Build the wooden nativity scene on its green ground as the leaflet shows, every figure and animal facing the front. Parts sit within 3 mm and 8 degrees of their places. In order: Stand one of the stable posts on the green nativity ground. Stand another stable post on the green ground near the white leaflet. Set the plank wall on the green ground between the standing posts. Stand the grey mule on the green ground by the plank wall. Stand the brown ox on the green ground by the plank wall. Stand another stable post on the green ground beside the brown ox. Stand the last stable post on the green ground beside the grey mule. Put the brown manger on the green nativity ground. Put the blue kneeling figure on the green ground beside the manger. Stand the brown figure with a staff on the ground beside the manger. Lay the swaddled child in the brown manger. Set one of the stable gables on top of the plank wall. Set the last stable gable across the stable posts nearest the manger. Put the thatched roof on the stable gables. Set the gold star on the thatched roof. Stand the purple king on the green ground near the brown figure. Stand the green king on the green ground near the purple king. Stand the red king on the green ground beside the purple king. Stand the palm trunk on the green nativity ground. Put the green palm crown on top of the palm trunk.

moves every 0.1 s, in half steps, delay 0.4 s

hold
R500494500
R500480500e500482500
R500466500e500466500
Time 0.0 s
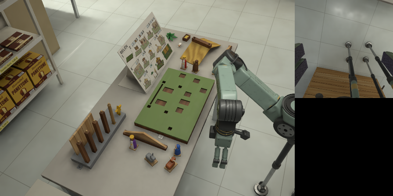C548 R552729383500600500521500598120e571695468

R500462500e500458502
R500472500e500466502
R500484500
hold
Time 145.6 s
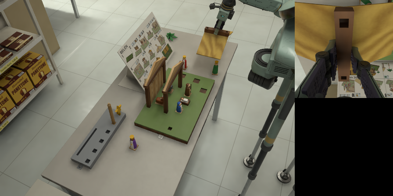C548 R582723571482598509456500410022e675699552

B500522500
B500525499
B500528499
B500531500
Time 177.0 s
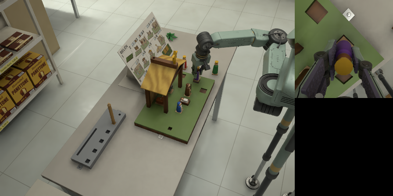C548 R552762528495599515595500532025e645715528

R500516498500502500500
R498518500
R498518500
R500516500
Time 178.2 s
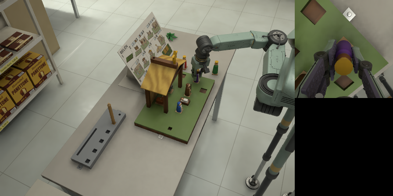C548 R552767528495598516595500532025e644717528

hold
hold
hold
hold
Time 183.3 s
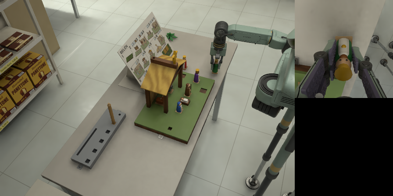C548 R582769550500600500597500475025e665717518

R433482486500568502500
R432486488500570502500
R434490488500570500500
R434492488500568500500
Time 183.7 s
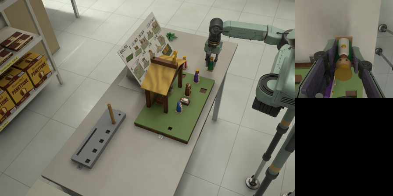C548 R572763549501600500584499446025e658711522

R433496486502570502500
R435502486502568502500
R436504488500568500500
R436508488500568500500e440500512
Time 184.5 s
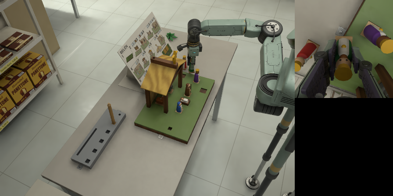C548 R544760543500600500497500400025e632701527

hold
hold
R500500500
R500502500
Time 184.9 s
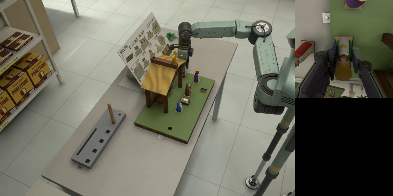C548 R533762541500600501459501409025e623702529

R500508500
R500516500500498498500
R500518500
R500518500
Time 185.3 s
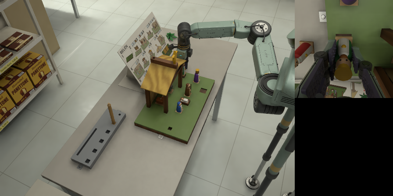C548 R532762541500600500456500410025e622702529

R500516500
R500512500
R500506500
hold
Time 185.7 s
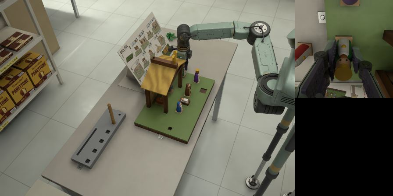C548 R532766541501600500457500410025e622703530

hold
R500504500500500500517
hold
hold
hold
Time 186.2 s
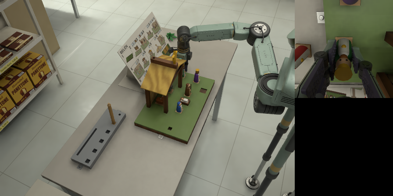C548 R532767541500600500457500410025e622704530

R500498500
hold
hold
hold
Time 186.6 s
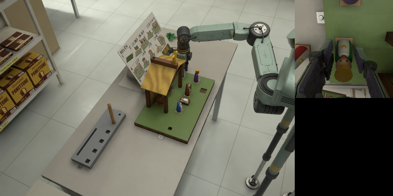C548 R532768541500600500457501410041e622705530

R502476500
R506454500500496500500
R520444499500486500500
R532448499498474500508
R538454507500464500500
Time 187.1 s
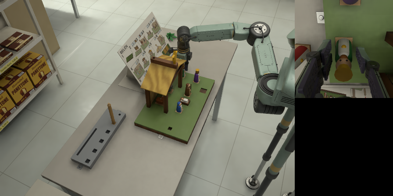C548 R532767541500600500457500410042e622705530

R533464517500456500500
R519472535500454498500
R506480554498454498500
R489492574498456500500
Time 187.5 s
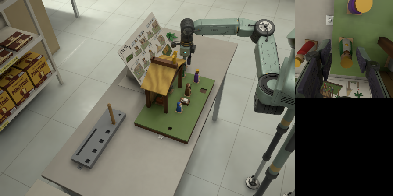C548 R537756541500600500470500405046e626700528

R475504587500458500500
R473512581502466500500
R476514561502476500500
R487508532502488500500
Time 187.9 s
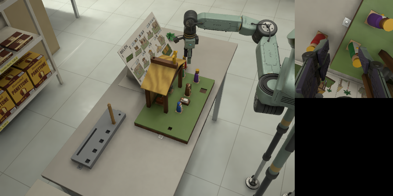C548 R541750550500600499503499400050e628701528

hold
R500500502
hold
R500504500
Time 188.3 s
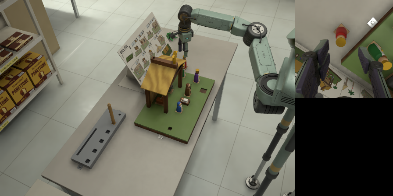C548 R536752565500600499525499403050e618705530

R502526502
R504548504
R506562504
R506564502
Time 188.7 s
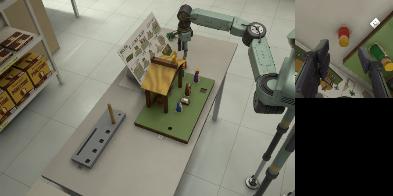C548 R536752565501600500525500403050e617705530

R504554500
R502540500
R502532500
R502526500
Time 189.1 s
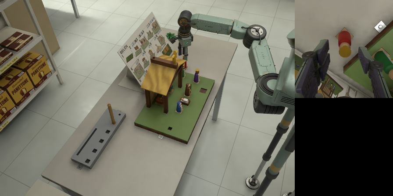C548 R537763566501600500525500403050e619709532

R500516500
hold
hold
R500500500500500500460
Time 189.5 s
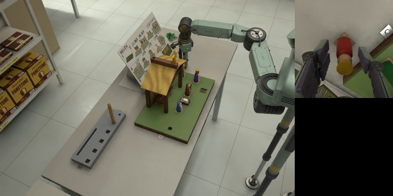C548 R537771566501600500525500403050e620714532

R500500500500500500460
R500500500500500500460
R500498500500500500460
R500500500500500500461
hold
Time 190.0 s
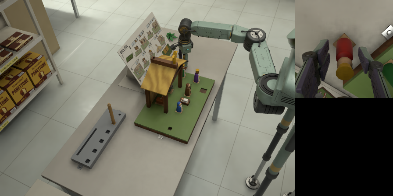C548 R537773566500600500525500403050e621715533

hold
hold
hold
hold
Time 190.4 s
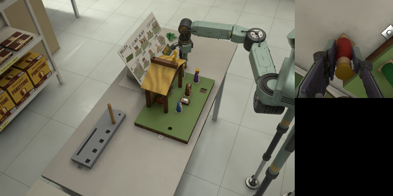C548 R537773566500600500525500403026e621715533

hold
hold
R502478500500498500500
R504454496500496500500
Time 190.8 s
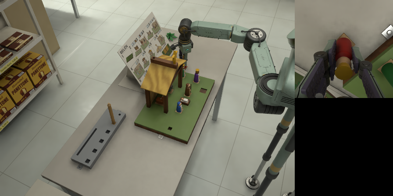C548 R537773566500600500525500403025e621715533

R511434480500484500500
R521426459500470500500
R530420441500456500500
R539420427498444500500
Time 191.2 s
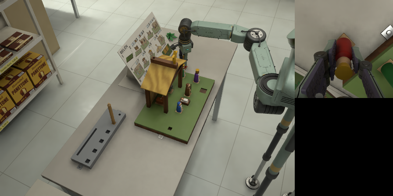C548 R537771566501600500526500403025e621714532

R543424416498438498500
R545430412498434498500
R545444408498432498500
R541462408496434498500
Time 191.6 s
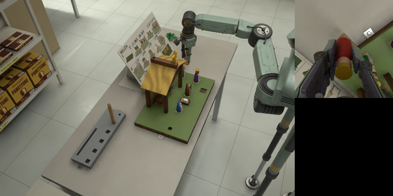C548 R541756558500600501545501411025e627707530

R537484409496434498500
R531504415498438498500e534494487
R523530423498440498500e528500491
R518552431498440500500e520526501
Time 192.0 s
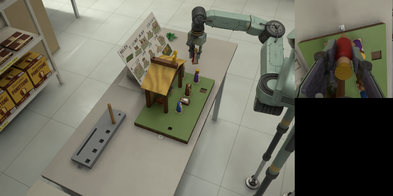C548 R551741540500600501581501441025e638701527

R510576440498440500500
R504588448498442500500
R500580458498452500500
R501558472500464502500
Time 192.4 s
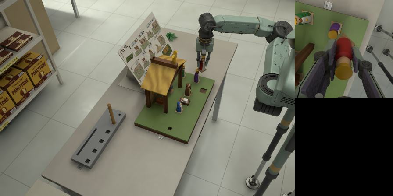C548 R557740524501600501598500478025e645701524

R501530486500482500500
R500510494500494500500
hold
hold
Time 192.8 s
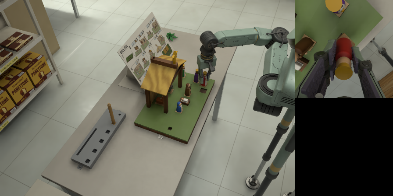C548 R559757511500600500598499521025e646713527

R500506502
R500514500
R500518500
R500516500
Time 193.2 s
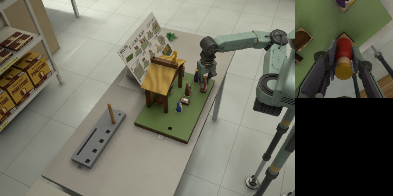C548 R559762508500600501594500533025e646716528

R500516500
R500514500
hold
hold
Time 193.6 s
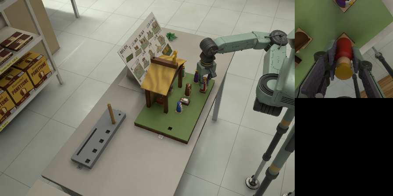C548 R559765509500600501594500533025e646717528

R500502500500500500517
hold
hold
hold
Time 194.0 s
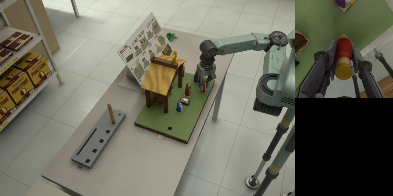C548 R559767509500600501594500533025e646718528

hold
hold
hold
hold
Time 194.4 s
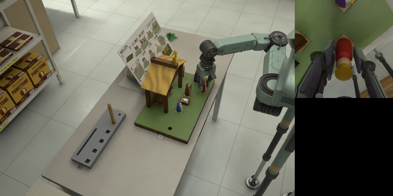C548 R559768509500600501594500533037e646718528

R500476500
R500450498500498500500
R498434494e494452492
R494428488500496500500e495426484
R485420477502492502500e485426485
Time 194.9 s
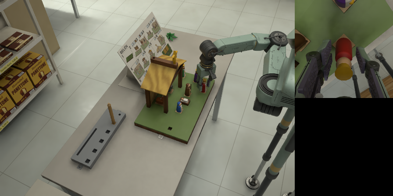C548 R559767509500600501594500533042e646718528

R477412463502488502500e468440491
R462414449500484502500e446450498
R446416436500480502500e422452501
R431424428502478504500e400462504
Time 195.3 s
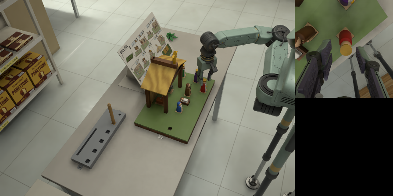C548 R558752507500600501594500535042e645708526

R419436427502478504500e392460496
R409450429502480504500
R401458430502480504500
R395466432502482504500e377476476
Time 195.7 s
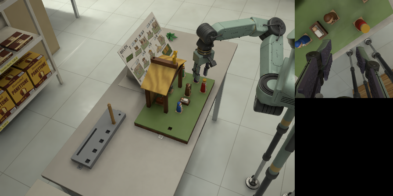C548 R549734495498600502588501547042e634696525

R392472436504482506500e373490471
R386480442504480506500e365512469
R386488448504480504500e374512459
R380494450504480502500e384502446
